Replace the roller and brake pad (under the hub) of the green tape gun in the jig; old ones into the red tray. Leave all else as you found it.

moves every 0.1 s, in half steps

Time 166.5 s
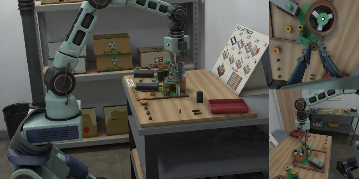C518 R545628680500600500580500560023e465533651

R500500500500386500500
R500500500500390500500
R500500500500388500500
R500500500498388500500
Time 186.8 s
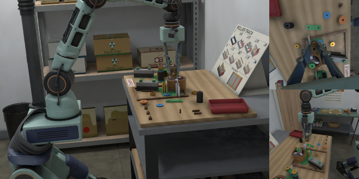C518 R541617673500600500400500490026e464530634

R579518425500572500500e550528483
R579518425500570498500
R581518421500572498500
R579518423500572498500
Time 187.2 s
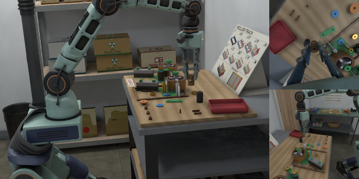C518 R559620656499600500410499544026e476537631

R577520426500570500500
R579520423500572500500
R574524430498566498500
R567526437498560498500
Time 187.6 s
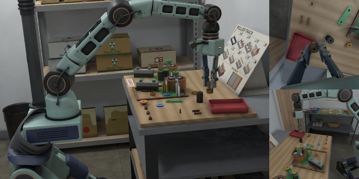C518 R576625640499600500444499583026e489549629

R547526458500542498500
R525522475500522498500
R509512491
hold
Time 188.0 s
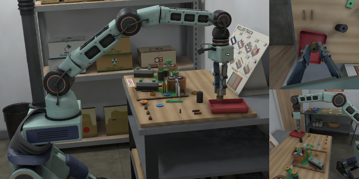C518 R582630634500600500462500593026e495556628

R500500500500500500500
R500498500
hold
R498502502
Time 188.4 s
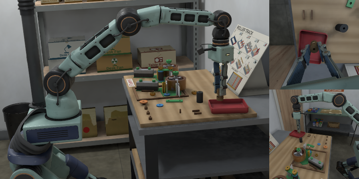C518 R582630634500600500463500593026e495556628

R496512502
R497524504
R498534502
R498538502
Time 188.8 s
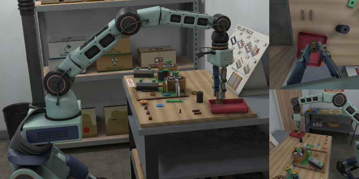C518 R582634634500600500462500593026e494556628

R500528500
R500516500
hold
R500504500
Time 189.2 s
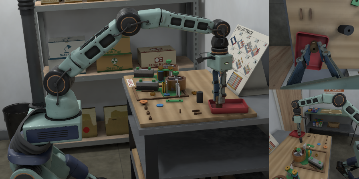C518 R582638634500600500462500593026e495556628

hold
hold
R500504500500500500510
R500504500500500500509
hold
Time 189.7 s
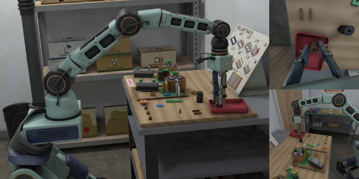C518 R582639634500600500462500593036e495556628

hold
R500494500
R500488500
R500478500
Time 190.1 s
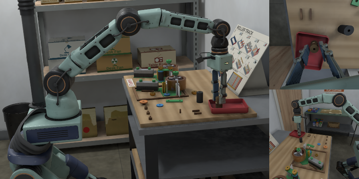C518 R582638634500600500462500593035e495556628

R500468500
R495462509500484500500
R485462522500454500500
R474472536500426500503
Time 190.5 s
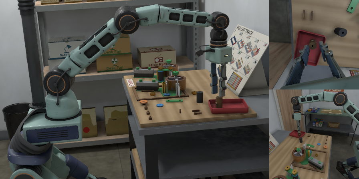C518 R580630636500600500449500586035e493553629

R466488547498406500500
R462502551498396500500
R462508553500390500500
R464510549500394500500
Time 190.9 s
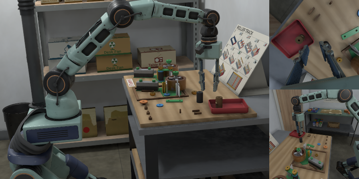C518 R573629647500600500404500528038e487547629

R466512549500400500500
R471510542500418500500
R481508527500442502500
R490504513500468502500
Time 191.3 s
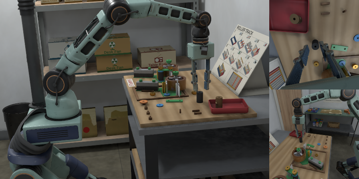C518 R567631655500600500405500467038e484545628

hold
hold
hold
R500500500500500500500
R500504500
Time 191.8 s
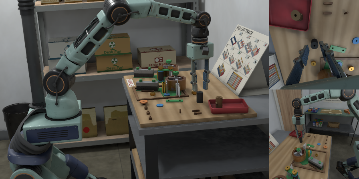C518 R566632656500600500407500463038e484545628

R498508502
R498518502
R498530502
R500534500
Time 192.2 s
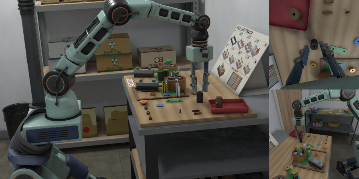C518 R566635656500600500407500462038e485545628

R500526500
R500512500
R500504500
hold
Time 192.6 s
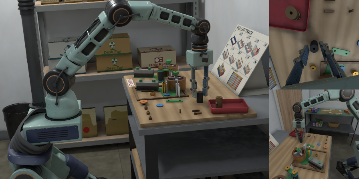C518 R566639656500600500407500462038e486546628

R500500500500500500483
hold
hold
hold
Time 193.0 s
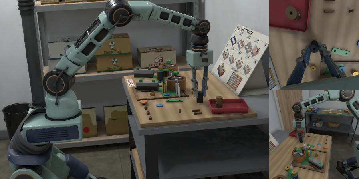C518 R566639656500600500407500462027e486546628

hold
hold
R500500500500500500493
R500500500500500500504
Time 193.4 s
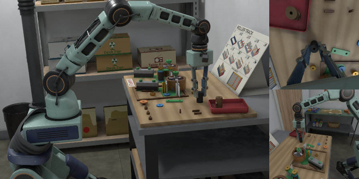C518 R566639656500600500407500462026e486546628

hold
hold
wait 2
R500488500
R498474500
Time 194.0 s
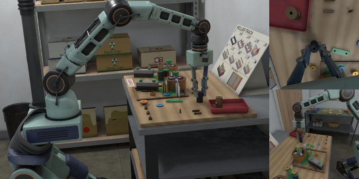C518 R566638656500600500407500462026e485546628

R495450505
R487432512
R467424528e466472504
R449430543
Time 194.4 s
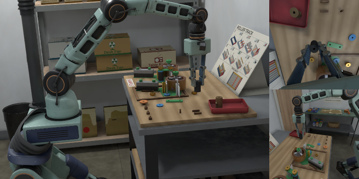C518 R564627658500600500407500462026e481541628

R434448553
R425466562
R424478564
R424480564
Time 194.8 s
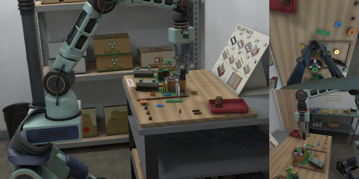C518 R547616672501600500407500462026e469533632

R427486562
R433494557
R454504538
R473510522
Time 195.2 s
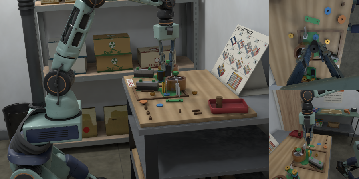C518 R533615683500600499407500462026e461529635

R489508509
hold
hold
hold
hold
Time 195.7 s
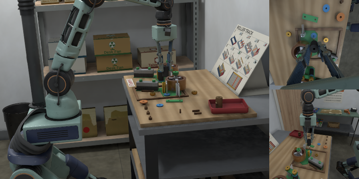C518 R532616685500600500407500462026e460529636

R504512487
R505522477
R504522483
R501516496
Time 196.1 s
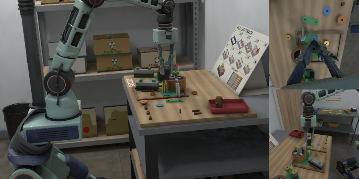C518 R532619682500600500407500462026e461529635

R500518500
R502518500
R500516500
R500516500
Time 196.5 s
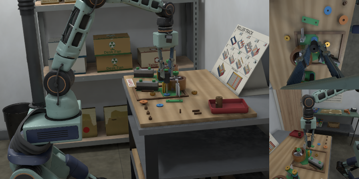C518 R533623681500600500407500462026e462529635

R500516500
R500514500
hold
hold
R500502500
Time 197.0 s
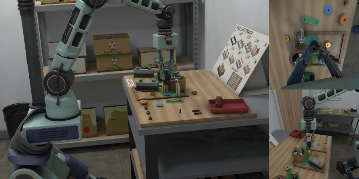C518 R533625681500600500407500462026e462530635

R498496500
hold
R500498500
R500506500
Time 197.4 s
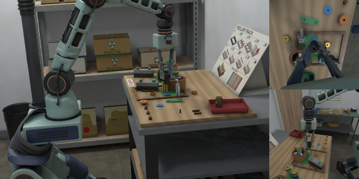C518 R532624681500600500407500462026e462530635

R500510500
R500508500
hold
hold
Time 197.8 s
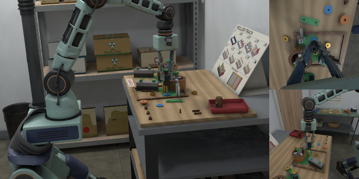C518 R532626681500600500407500462026e462530635

hold
R500514500
R500530500
R500544500
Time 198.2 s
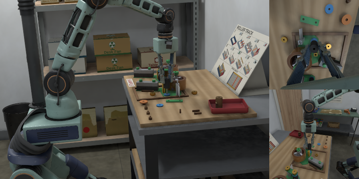C518 R532629681500600500407500462026e463530635

R500546500
R500536500
R500522502
hold
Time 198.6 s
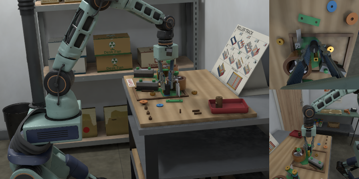C518 R532637682500600500407500462026e466532635

R500502500
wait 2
R500504500500500500510
R500504500500500500509
hold
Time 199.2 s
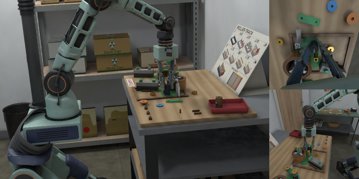C518 R532637682500600500407500462036e466532635

R500500498
R500490498
R500474500
R500458502
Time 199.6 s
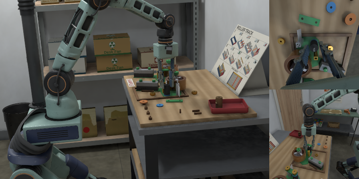C518 R532634681500600500407500462035e465531635

R500444500
R494444485
R487452459
R477472434500500500503
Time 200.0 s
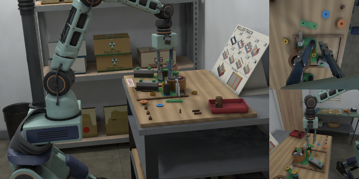C518 R531624678500600500407500462035e459528634

R473496413
R470520405500500500503
R470538407
R474554425
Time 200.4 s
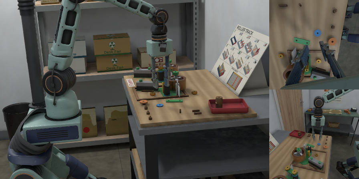C518 R524628656501600501407501462039e447524630

R483570444
R490566467
R494550487
R499528496
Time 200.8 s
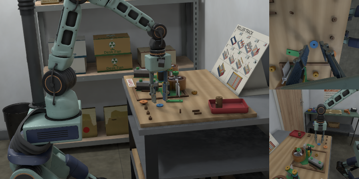C518 R522640650500600501407501462039e449525628

hold
hold
hold
hold
R500510502
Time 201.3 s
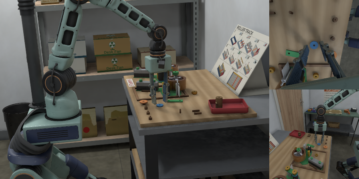C518 R522641650500600500407500462039e450525628

R500520502
R500520500
R500516500
hold
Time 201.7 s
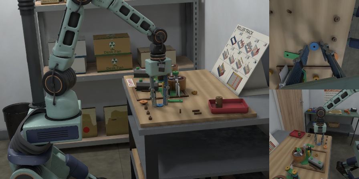C518 R522645650500600500407500462039e453526628

hold
R500504500500500500482
hold
R500504500500500500500
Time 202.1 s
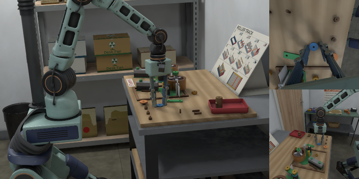C518 R522645650500600500407500462030e453526628

hold
hold
hold
R502504502500500500492
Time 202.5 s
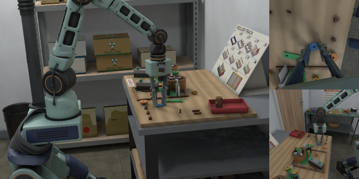C518 R522645650500600500407500462028e453526628

hold
hold
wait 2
R500492500
R500478502
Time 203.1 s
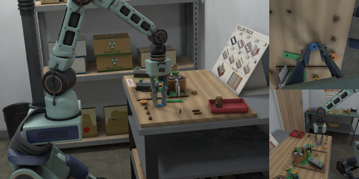C518 R522645650500600500407500462028e452526628

R503448508
R507426519
R512422543
R517428570
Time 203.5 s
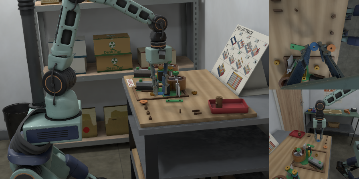C518 R523633653500600500407500462028e447524630

R523448588
R526464595
R527478597
R524486594
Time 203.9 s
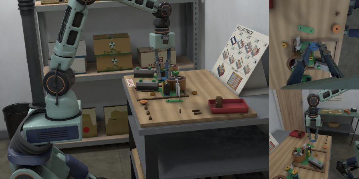C518 R528622672500600499407499462028e456527633

R518500564
R511508537
R504508516
hold
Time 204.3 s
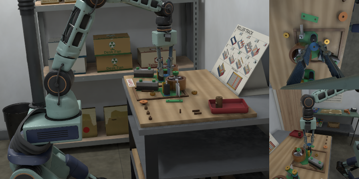C518 R532622685500600500407500462028e462530636

hold
hold
R501504494
R503508490
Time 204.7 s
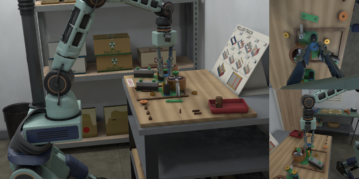C518 R532623684500600500407500462028e462529636

R504512485
R504516483
R502518488
R501518496
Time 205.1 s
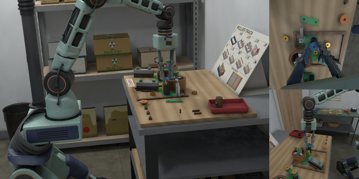C518 R532625682500600500407500462028e462530635

R500516500
R500516500e507504493
R500516500
R500516500
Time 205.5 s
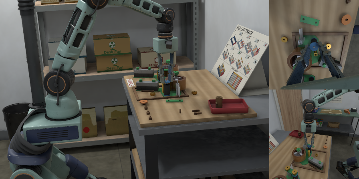C518 R532629681500600500407500462028e464530634

R500516502
R500514500
hold
hold
